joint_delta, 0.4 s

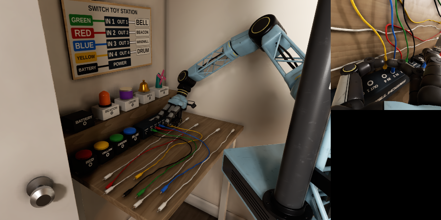R joints 14 61 44 85 -8 60 -112, 697 284 36, -39 41 -83, -58 59 56, 3, tips 0 -15 159, 30 102 172, 0 11 161, -30 109 169. Torso joints 438. Base. Camera -346 504 528, 92 -17 -35, -18 -98 0

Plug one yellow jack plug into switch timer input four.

R492505499485500506503497t500521485i500497501m500468474r500501499 B500500500
